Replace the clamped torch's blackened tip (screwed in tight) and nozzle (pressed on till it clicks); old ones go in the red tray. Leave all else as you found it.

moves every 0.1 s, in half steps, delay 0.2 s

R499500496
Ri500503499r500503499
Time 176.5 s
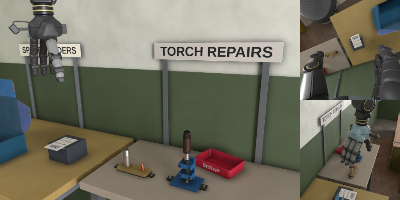C515 R416528457500600500440500580152t500408676i530590678m500590678r470590678e449404356

Ri500513494r500513494
Ri500520490r500520490
Ri500528483r500528483
Ri500522485r500522485
Ri500512491r500512491
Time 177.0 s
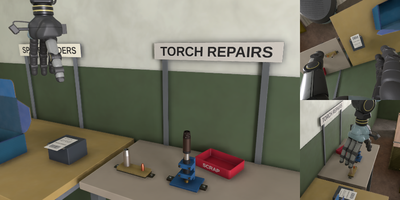C515 R416528457500600500440500580152t500408676i530606671m500590678r470606671e449404356

Ri500506495r500506495
Ri500503497r500503497
hold
R509500494t500504500m500497500
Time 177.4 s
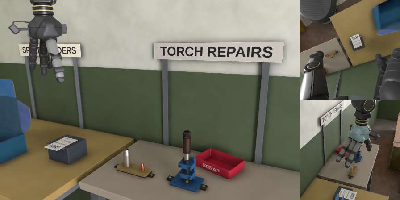C515 R416528457500600500440500580152t500407676i530623659m500590678r470623659e449404356

R524502490t500507500m500493500
R544504484t500510500m500490500
R561506480t500510500m500490500
R571506478t500510499m500490499
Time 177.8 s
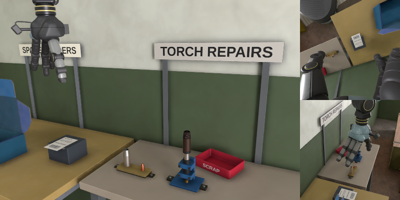C515 R421529456500600500440500580145t500414676i530621660m500583679r470621660e451403354

R575506477t500508499m500490499
R573506477t500507500m500489500
R573506477t500506500m500489500
R572508475t500507500m500489500
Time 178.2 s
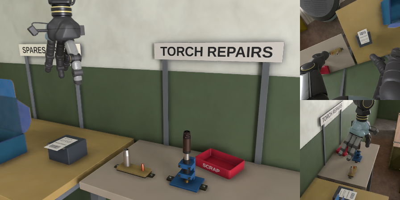C515 R437530451500600500440500580119t500426676i530621660m500568678r470621660e456402349

R572508475t500507500m500489500
R571508478t500508499m500489500
R571510478t500508499m500489500
R573510477t500509500m500488500
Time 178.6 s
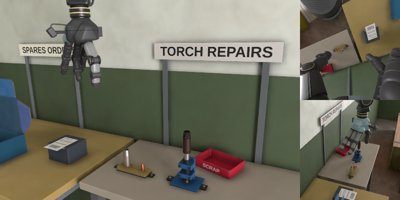C515 R450532448500600500440500580101t500432676i530621660m500556678r470621660e460401345

R573510477t500509500m500488500
R573510477t500509500m500489500
R570510476t500509500m500495500
R570510476t500509500m500496500
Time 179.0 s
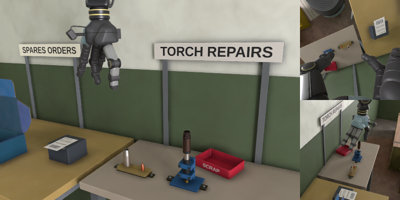C515 R465534444500600500440500580077t500442676i530621660m500542678r470621660e465402342

R571510478t500510500
R573512477t500511500
R573514477t500503500m500495499
R573514477t500511498i500501499m500480495r500501499
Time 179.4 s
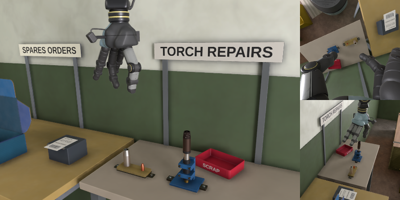C515 R480536440500600500440500580063t500453676i530621660m500539678r470621660e471402339

R571514478t500502500i500504497m500501500r500504497
R571516478m500504501
R568516476t500501501m500510503
R568518476m500505501
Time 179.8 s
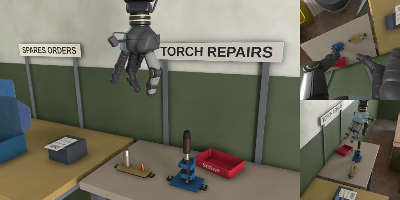C515 R495539436500600500440500580053t500458675i530623659m500534677r470623659e477404338

R571520478
R571524478m500501500
R569526478e546532514
R563530479e547536516
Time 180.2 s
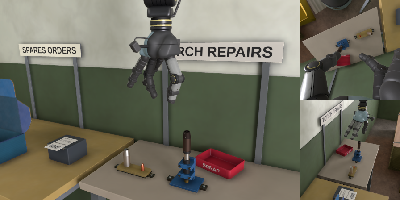C515 R510543432500600500440500580056t500459676i530625657m500538678r470625657e484408336

R561536480
R545540483
R526538490
R509532494
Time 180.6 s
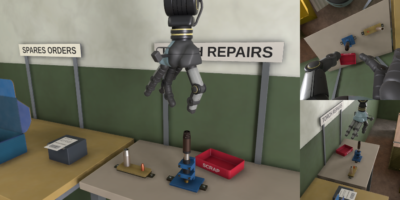C515 R522550428499600500440500580056t500459676i530625657m500538678r470625657e492412336

R503522495
R499512496
hold
hold
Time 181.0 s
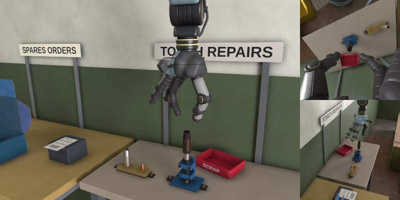C515 R523555428500600500440500580056t500459676i530625657m500538678r470625657e494415338

R500500498
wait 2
R499500496
R499500494
hold
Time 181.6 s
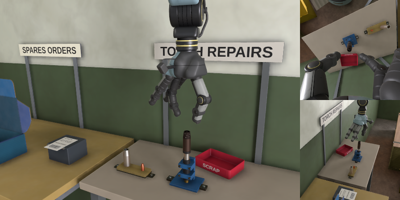C515 R523556428500600500440500580056t500459676i530625657m500538678r470625657e494415338

hold
R501502496
R501514496
R503530493t500502500m500498500
R503544495t500505500m500495500
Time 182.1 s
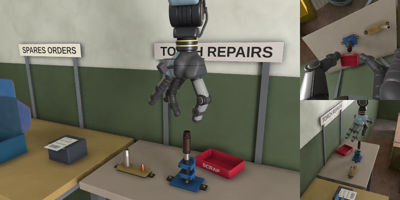C515 R523556428500600500440500580056t500459676i530625657m500538678r470625657e494415338

R503550495t500505500m500495500
R501554496t500505500m500495500
R501554496t500505500m500495500
R500546498t500505500m500495500
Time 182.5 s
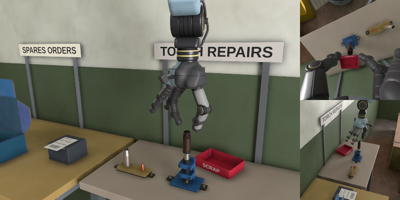C515 R524565427500600500440500580047t500463676i530625657m500534678r470625657e498419341

R500536498t500506500m500495500
R499522496t500505500m500495500
R499514496t500505500m500495500
R500508498t500505500m500495500
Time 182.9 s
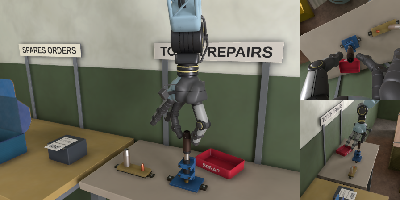C515 R524574427500600500440500580036t500469676i530625657m500528678r470625657e500423345

Rt500505500m500495500
Rt500505500m500495500
R499498496t500505500m500495500
Rt500505500m500500499
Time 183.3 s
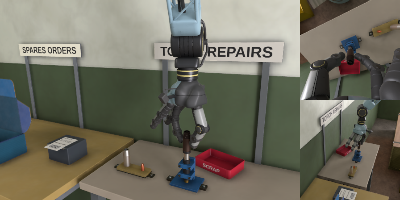C515 R524575427500600500440500580025t500475676i530625657m500523678r470625657e500424345

Rt500505500m500500499
Rt500505498i500499501m500490497r500499501
Rt500514494i500494505m500473490r500494505
Rt500523489i500493506m500460480r500493506
R502496498t500526487i500492506m500457477r500492506
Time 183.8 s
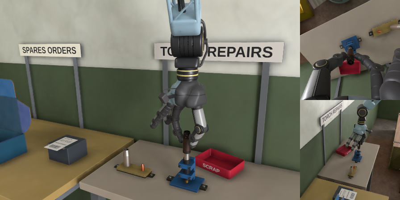C515 R524575427500600500440500580019t500479676i530624657m500522678r470624657e500424345

R502492498t500527487i500492506r500492506
R502486498t500526487i500492506r500492506
R502480498i500492505r500492505
R502472498i500492505r500492505
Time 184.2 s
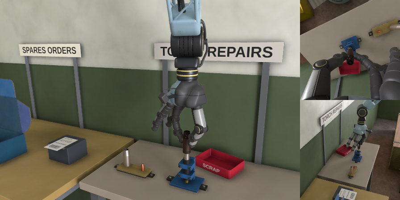C515 R524575427500600500440500580016t500480675i530614665m500520678r470614665e500424345

R501464496i500492505r500492505
R501456496i500492505r500492505
R501456496i500492505r500492505
R500446498500498500500
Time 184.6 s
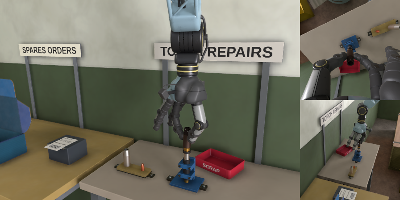C515 R524569427500600501440500580015t500481675i530604672m500519678r470604672e498420342

R504438499500496500500
R523452511500494500500t500520492i500498501m500467483r500498501
R547482526498492500500t500519492
R560520538498490500500t500522490i500499500m500464480r500499500
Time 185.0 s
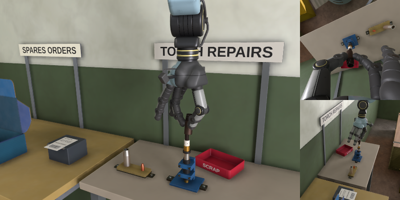C515 R526558428500600501438500579013t500482674i530598675m500518678r470598675e496416339

R560548540500490500500t500524488m500461477
R558566538502490500500i500499500r500499500
R557572536502490500500i500498501r500498501
R557574532502490500500m500461478
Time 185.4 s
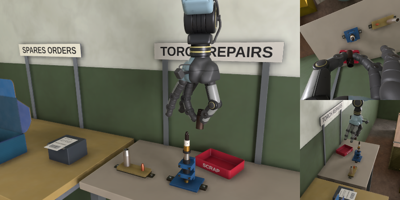C515 R536563435500600500433500575012t500482674i530597676m500517678r470597676e505428345

R552574531502490498500
R546572529502490498500
R539568526502490498500
R528558516502492500500
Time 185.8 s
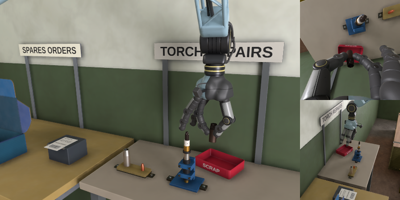C515 R548578443499600500428500570012t500482674i530595676m500517678r470595676e513444353

R518548508502492500500
R509534502502492498500
R502524500502494498500
R500510498
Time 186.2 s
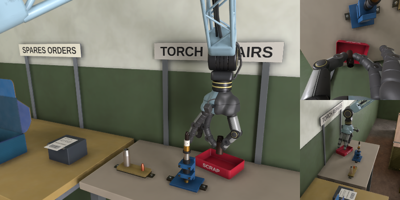C515 R553590447499600500424499565012t500482674i530595677m500517678r470595677e517454357

hold
hold
hold
R498508498
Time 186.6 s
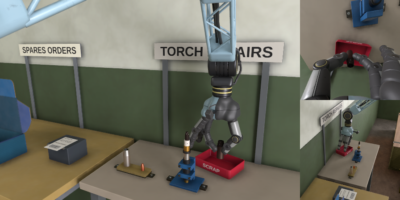C515 R554592447500600500423500564012t500482674i530595677m500517678r470595677e517454357

R496518499
R496524499e505534521
R498522498
R499522496
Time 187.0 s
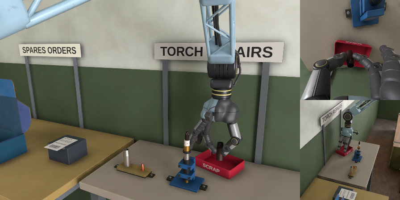C515 R553596447500600500423500564012t500482674i530595677m500517678r470595677e518456358

R499522496
R500518498
R500512498
R500506498
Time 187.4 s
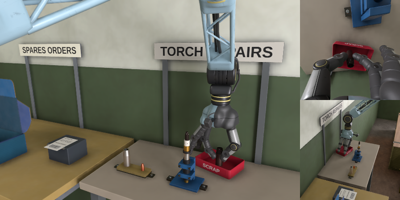C515 R553600447500600500423500564012t500482674i530595677m500517678r470595677e519459359

hold
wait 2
R500500498
R500504498
R499506496
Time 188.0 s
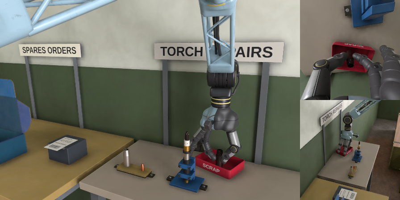C515 R553601447500600500423500564012t500482674i530595677m500517678r470595677e519460359

R499506496
R500506498
R500506498
R500506498
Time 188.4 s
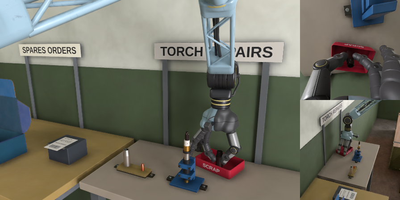C515 R553602447500600500423500564012t500482674i530595677m500517678r470595677e519461359

R499498496
hold
hold
R500500498
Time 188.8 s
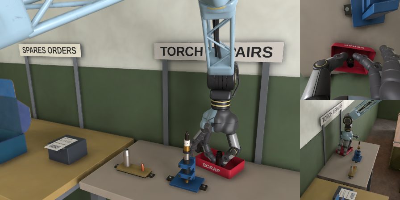C515 R553602447500600500423500564012t500482674i530595677m500517678r470595677e519461359

hold
hold
Rt500517493m500471485
Rt500505498m500491497
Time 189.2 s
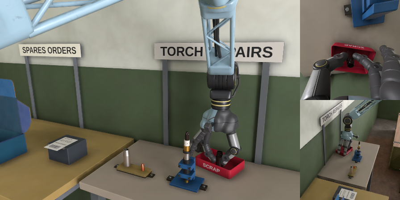C515 R553602447500600500423500564012t500482674i530595677m500517678r470595677e519461359

Rt500499500m500500501
Rm500501500
hold
Rt500499500m500500499
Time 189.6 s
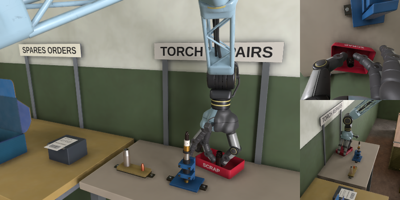C515 R553602447500600500423500564016t500480675i530595677m500520679r470595677e519461359

Rt500497500m500502499
Rt500491500i500511494m500507499r500511494
Rt500489501i500517491m500508500r500517491
Rt500492501i500522486m500506500r500522486
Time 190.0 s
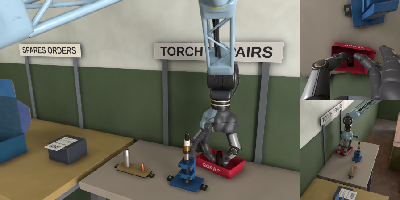C515 R553602447500600500423500564020t500478675i530595676m500521678r470595676e519461359

Rt500497501i500518487r500518487
hold
Ri500508493r500508493
R499498496i500508493r500508493
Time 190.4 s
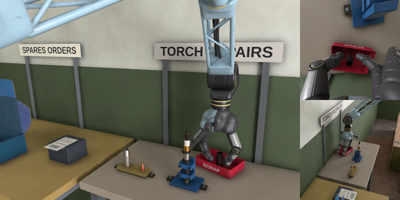C515 R553602447500600500423500564035t500470676i530616664m500528678r470616664e519461359

R499494496i500505496r500505496
R500486498i500505496m500499500r500505496
R500472498i500503497r500503497
R500452498
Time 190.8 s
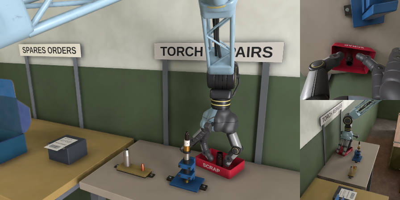C515 R553601447500600500423500564035t500470676i530623659m500528678r470623659e519460359

R499434496t500502500
R494420493t500501500
R484416485t500507498i500501499m500489497r500501499
R470418476t500501500i500503497m500499500r500503497
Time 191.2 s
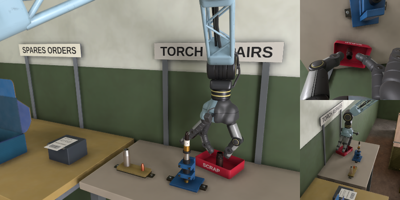C515 R553591447500600501423500564034t500471676i530622660m500528678r470622660e517452356

R458424469
R448432463498510500500t500508498i500502498m500490497r500502498
R441440458498522502500t500500501i500504496m500500501r500504496
R436446455500536502500t500505499i500503497m500494499r500503497
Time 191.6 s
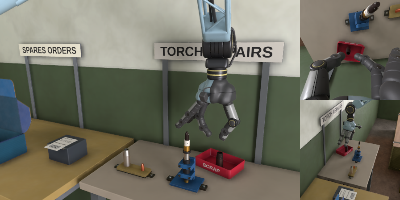C515 R546574442501600501423500564028t500473675i530621661m500525677r470621660e510437349

R436452453500548500500t500497501i500505496m500505502r500505496
R436460453498564500500
R441470458498576502500
R455484465500588502500i500504496r500504496
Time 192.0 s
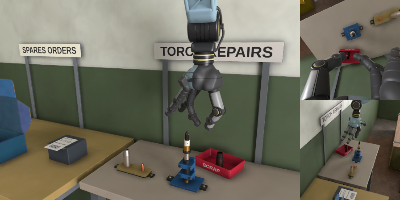C515 R533563434501600501445500583022t500476675i530621661m500521677r470621661e498421344

R468496475500594502500i500503497r500503497
R478506485500600500500
R488510491498602500500
R497506495500602500500
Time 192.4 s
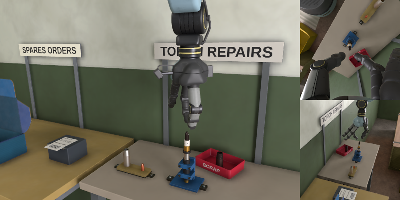C515 R524561428500600501505499600026t500474676i530622659m500523678r470622659e487414346

R499502496500602500500e472508541
R499500496500604500500
R500502498500604500500
R500500498502602500500
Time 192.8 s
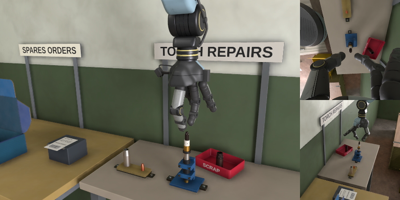C515 R523562427500600500572500570026t500474676i530622659m500523678r470622659e480413351

R500500498500602500500
R499500496500604500500
R500500498500604498500
R500500498500602498500
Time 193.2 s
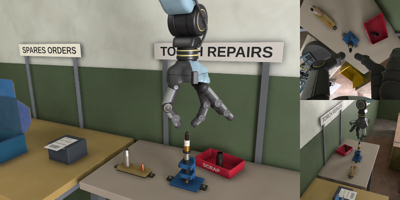C515 R524562427499600500600501493026t500474676i530622659m500523678r470622659e472413357

R499500496500602498500
R499502496500602500500
R500500498500604500500
R500500498500604498500
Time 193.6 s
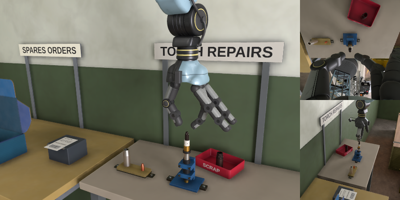C515 R524562427500600500575500434026t500474676i530622659m500523678r470622659e464413363

R500500498500602498500
R500500498500592498500
R501500496500582500500
R499502496502568500500
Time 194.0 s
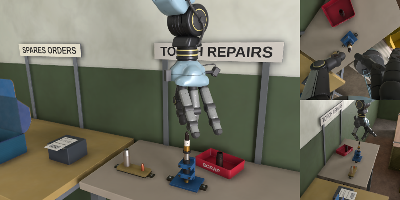C515 R524562427500600500503500400026t500474676i530622659m500523678r470622659e457415369

R499500496502556500500
R500500498500540500500
R502500498500528500500
R502502498500514500500
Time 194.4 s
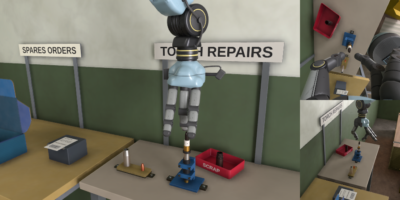C515 R523562427500600501464501407026t500474676i530622659m500523678r470622659e452417372

R499500496
hold
hold
R500512498
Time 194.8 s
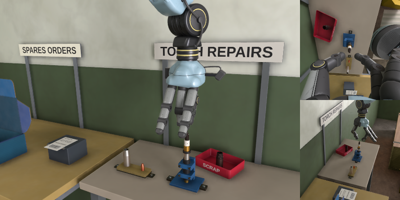C515 R524562427500600500456500410026t500474676i530622659m500523678r470622659e452417373

R502522500
R502528500
R500528498
R499526496
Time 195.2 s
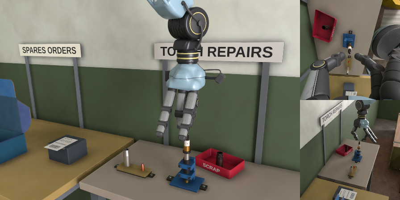C515 R524565427499600500456500410026t500474676i530622659m500523678r470622659e453419374

R499526496t500501500i500503498m500499500r500502498
R500522498t500504500m500496500
R500516498
R500508498500498498500t500504500m500496500r500503497
